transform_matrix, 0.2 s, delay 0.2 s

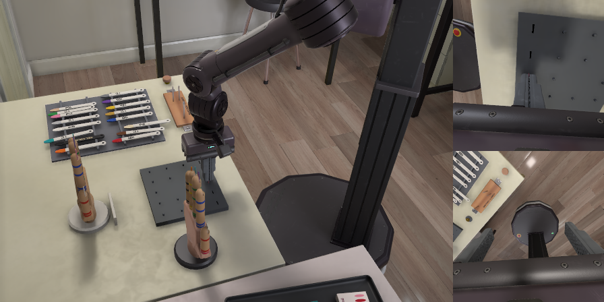R 442 36 1144, 0 0 -100, 0 -100 0, 110. L 250 477 816, -1 0 -100, 75 66 0, 0. Base. Camera -82 1253 1626, 26 -71 -66, -93 -37 3
right matrix: 1.000 0.001 -0.002 0.442 0.001 -1.000 -0.002 0.036 -0.002 0.002 -1.000 1.144; gripper: 0.110
left matrix: -0.658 0.753 -0.005 0.250 0.753 0.658 -0.001 0.477 0.003 -0.005 -1.000 0.816; gripper: 0.000
base: 0.000 0.000 0.000

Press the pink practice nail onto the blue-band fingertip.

right matrix: 1.000 0.001 -0.001 0.442 0.001 -1.000 -0.002 0.036 -0.001 0.002 -1.000 1.143
left matrix: -0.658 0.753 -0.004 0.249 0.753 0.658 0.000 0.480 0.003 -0.003 -1.000 0.840
